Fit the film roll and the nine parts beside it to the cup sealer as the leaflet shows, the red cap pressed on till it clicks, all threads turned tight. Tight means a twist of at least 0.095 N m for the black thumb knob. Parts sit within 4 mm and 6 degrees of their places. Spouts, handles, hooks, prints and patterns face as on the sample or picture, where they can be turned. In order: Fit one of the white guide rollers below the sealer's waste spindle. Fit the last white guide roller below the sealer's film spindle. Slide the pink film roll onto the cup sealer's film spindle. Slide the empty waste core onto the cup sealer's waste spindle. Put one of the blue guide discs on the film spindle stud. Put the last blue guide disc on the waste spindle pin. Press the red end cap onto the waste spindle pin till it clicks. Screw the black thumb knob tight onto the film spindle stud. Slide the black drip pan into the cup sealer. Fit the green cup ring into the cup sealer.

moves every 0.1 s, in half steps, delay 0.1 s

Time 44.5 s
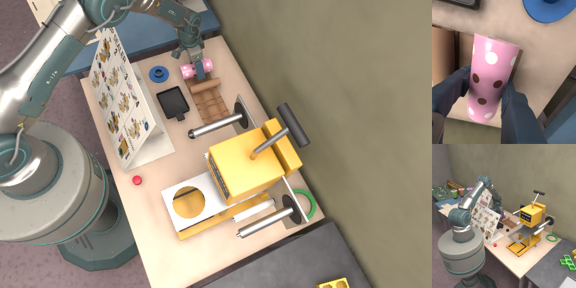C568 R498748437513599505462500592056e446617381

R501472498
R501458498
R500456496
R499468497
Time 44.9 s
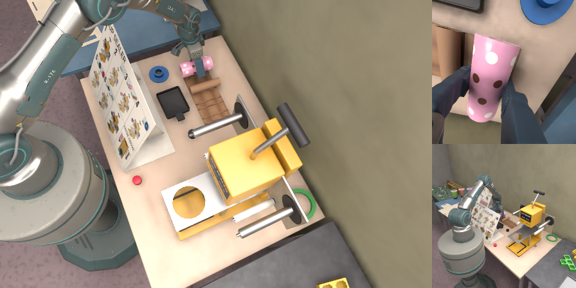C568 R498743436513599506462500592056e445614380

R499484497
hold
hold
hold
R499484487
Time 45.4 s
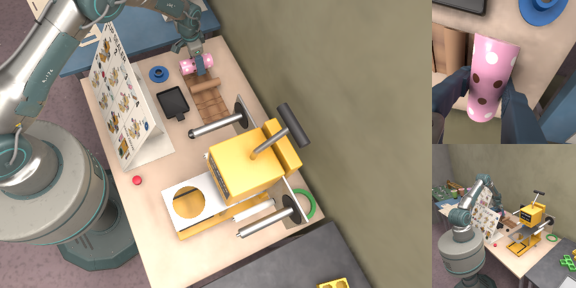C568 R498741437513599506462500592056e444612379

R498472473
R497450451501500503500
R494434432500500504500
R494422422502498505500
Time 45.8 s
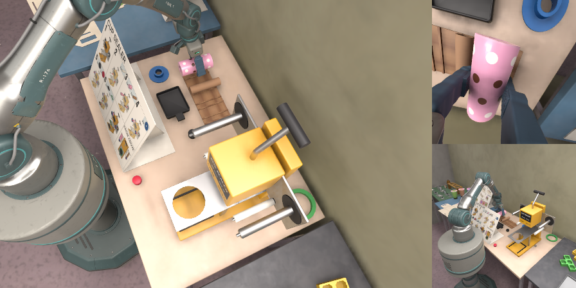C568 R497736432513599506462500592055e444607376

R491420416
R492420414500498504500
R491420414500500504500
R491420414502500505500
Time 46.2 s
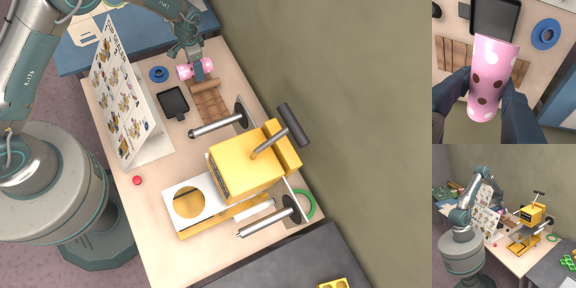C568 R496723418511599508461497592055e441591363

R489420413
R489420413501498503500
R488422415501498503500
R489422415501498503500
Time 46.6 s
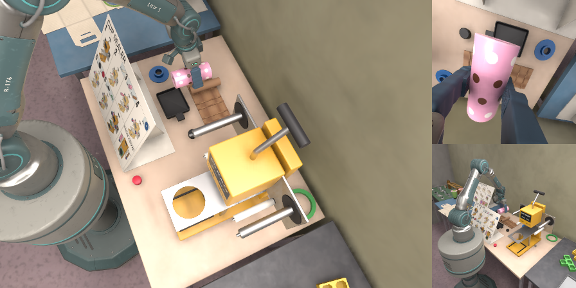C568 R494706399508599510460494592055e435577349

R487424414501498503500
R485424413504498502500
R486424413
R485426410502500501500
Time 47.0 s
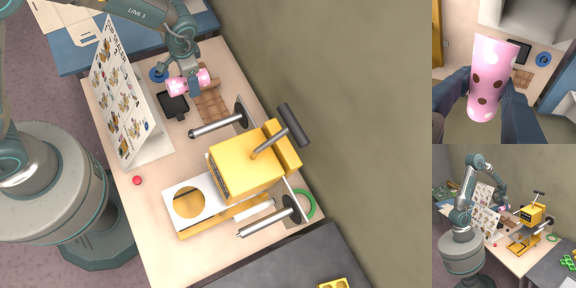C568 R492692382507599512459491591055e426567334

R480430411502500501500
R476436406504500502500
R470444404504500502500
R465458400504500502500
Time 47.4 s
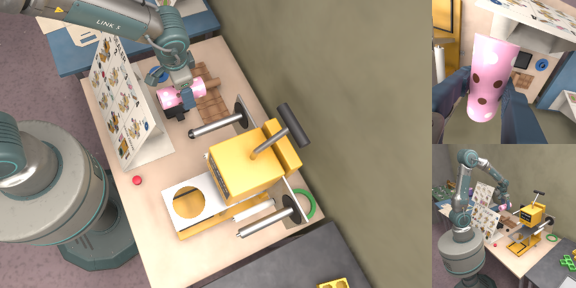C568 R488678364507599515459489590055e413560322

R461472400502500501500
R461496400504500502500
R463520405504500502500
R473546421504500502500
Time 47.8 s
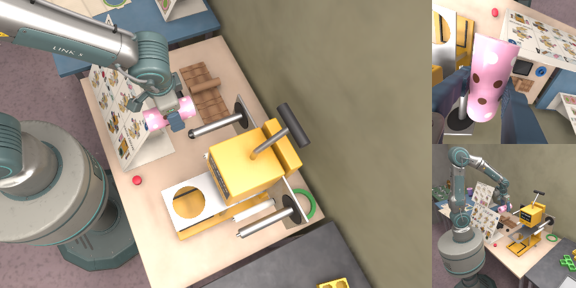C568 R482673347507598518459486590055e401557313

R486560442502500501500
R495558465
R499542482500500500500
R497520492
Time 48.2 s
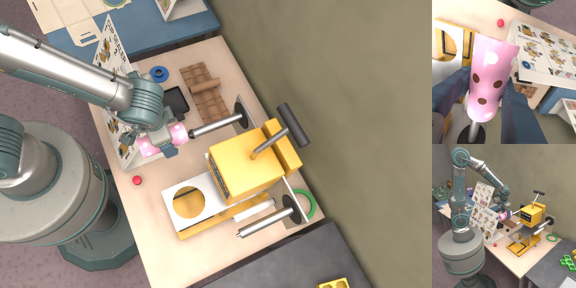C568 R478683333505597522459482589055e405557311

R497504497
hold
hold
hold
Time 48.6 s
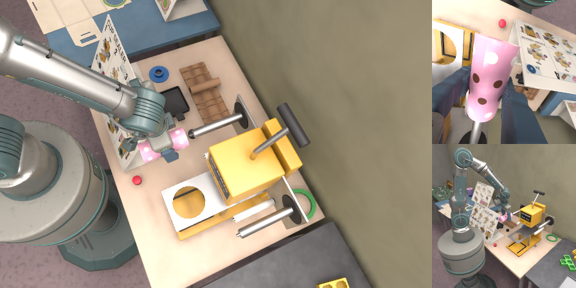C568 R478687331506597522459482589055e407558311

hold
hold
R495496502
hold
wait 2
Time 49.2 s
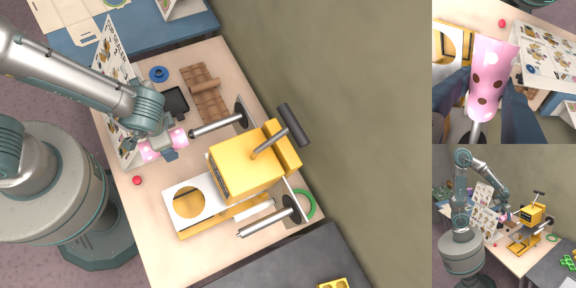C568 R478687331506597522459482589055e407558311

R508498501
R517500505500502500500
R525498508
R524496510
R520496510
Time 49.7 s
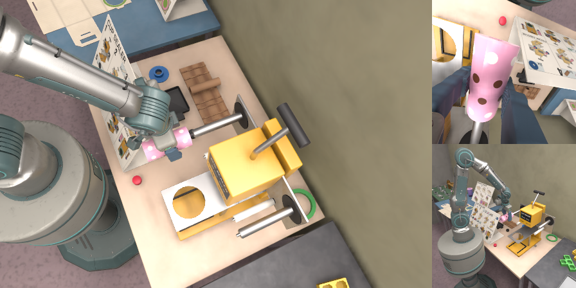C568 R481687332505597522460482590055e410558311

R516496509
R521496511
R531496515
R543498520
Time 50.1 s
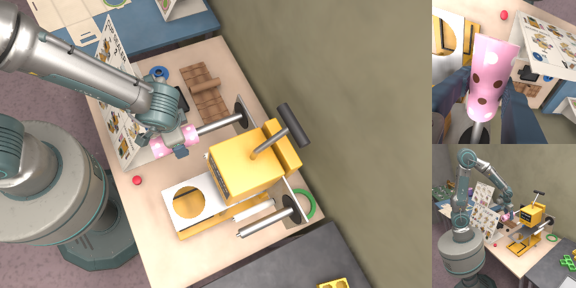C568 R485687334506597522460482590055e413559312

R551496523
R555496525
R554496527
R554496527
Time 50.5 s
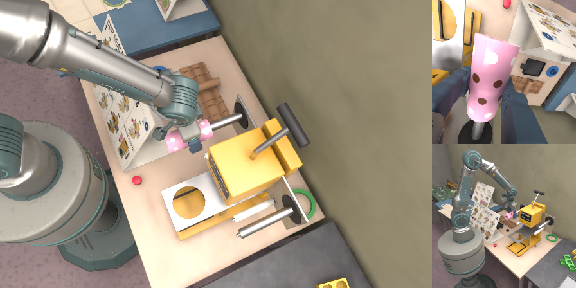C568 R496687339505597522460482590055e421562314

R554496527
R555496525
R555496525
R547496522
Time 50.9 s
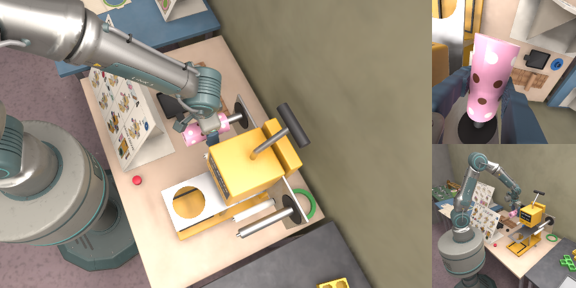C568 R507687344505597522460482590055e430566317

R537496520
R525496513
R516496509
hold
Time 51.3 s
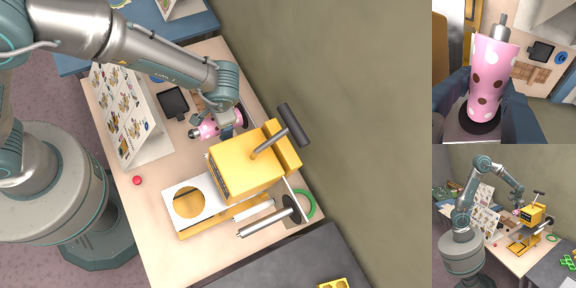C568 R516687348505597522460482590055e436569319

R499496502
hold
hold
R497496501
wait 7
R497498501500500500517
hold
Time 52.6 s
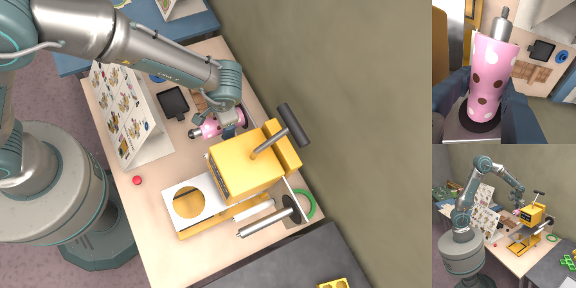C568 R516687348505597522460482590055e437570319

hold
hold
R496494498
R494482498
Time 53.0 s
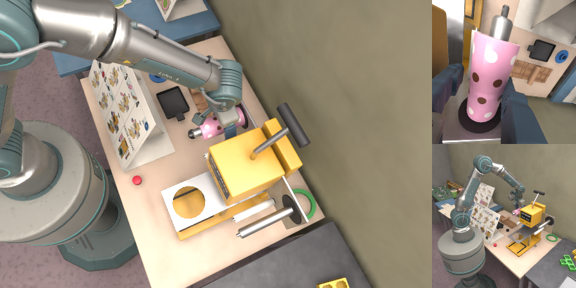C568 R517687349505597522460482590073e437570319

R493466495
R494442489
R493426491500500500470
R486422512499500502500
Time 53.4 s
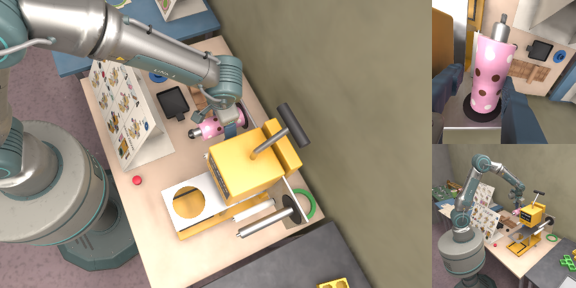C568 R516682347505597522460482590073e434568318

R479434541497500503500
R471458575492498503500
R469482595491498505500
R469514604492498508500
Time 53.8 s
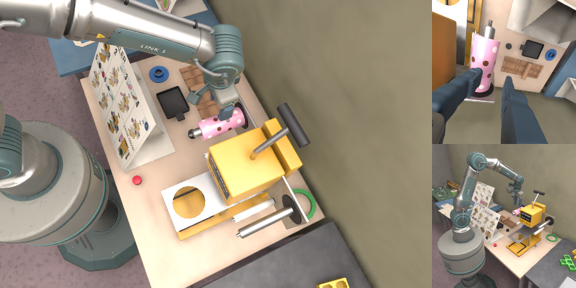C568 R513669354504598520460483590043e427565320

R473540599494500508500
R480566587496500509500
R485580576496500509500
R490590568496498509500
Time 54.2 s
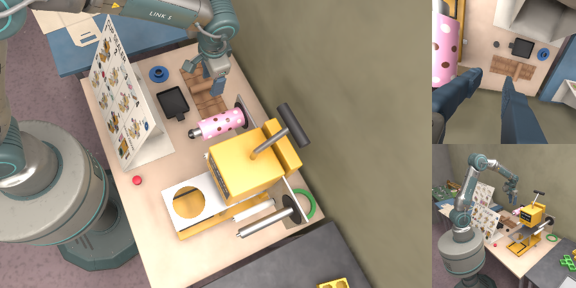C568 R508674372499599515460486591043e432569330

R493592567497498507500
R494592565497500507500
R492592562497500507500
R492594562497500507500
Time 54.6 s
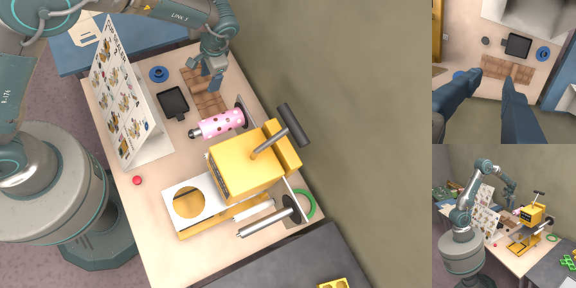C568 R507694388492599511461487591043e442579341

R493596560498500505500
R493594560498500505500
R491594560498500505500
R491592560499500506500
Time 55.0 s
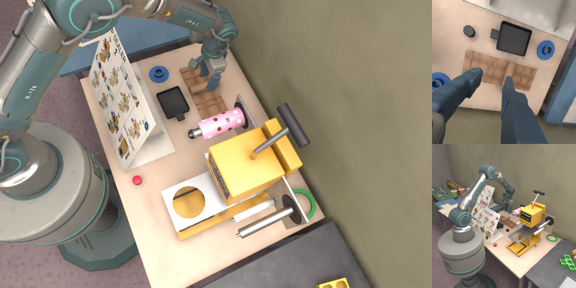C568 R506714400487599508461487591043e451593353

R491584555500500504500
R493562541498502504500
R495540526
R498516510
